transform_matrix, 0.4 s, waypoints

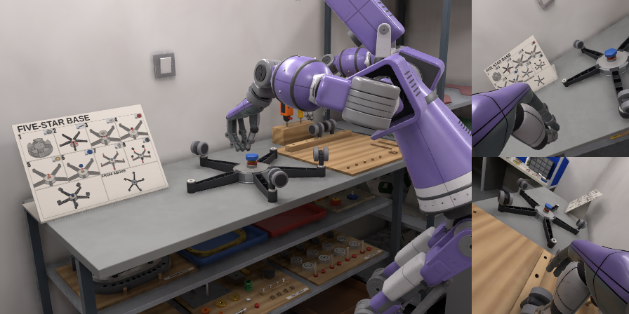R 465 -470 129, -5 3 -100, 42 91 1, 59, tips 15 10 124, 24 84 126, 6 84 125, -10 40 66. L 380 338 222, 0 0 -100, -97 24 0, 0, tips 14 -41 123, 22 -50 125, 4 -50 125, -13 -51 122. Base. Camera -209 1485 582, 46 -84 -29, -88 -46 -4
right matrix: -0.908 0.416 -0.050 0.465 0.415 0.909 0.031 -0.470 0.059 0.008 -0.998 0.129; gripper: 0.059; thumb: 0.015 0.010 0.124; index: 0.024 0.084 0.126; middle: 0.006 0.084 0.125; ring: -0.010 0.040 0.066
left matrix: -0.238 -0.971 -0.001 0.380 -0.971 0.238 0.001 0.338 -0.001 0.001 -1.000 0.222; gripper: 0.000; thumb: 0.014 -0.041 0.123; index: 0.022 -0.050 0.125; middle: 0.004 -0.050 0.125; ring: -0.013 -0.051 0.122
base: 0.000 0.000 0.000

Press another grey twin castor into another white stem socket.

right matrix: -0.908 0.417 -0.051 0.461 0.416 0.909 0.032 -0.478 0.059 0.008 -0.998 0.081; middle: 0.006 0.085 0.125; ring: -0.010 0.040 0.065
left matrix: -0.238 -0.971 -0.001 0.380 -0.971 0.238 0.002 0.338 -0.001 0.001 -1.000 0.222; thumb: 0.015 -0.044 0.123; index: 0.021 -0.048 0.125; middle: 0.004 -0.049 0.124
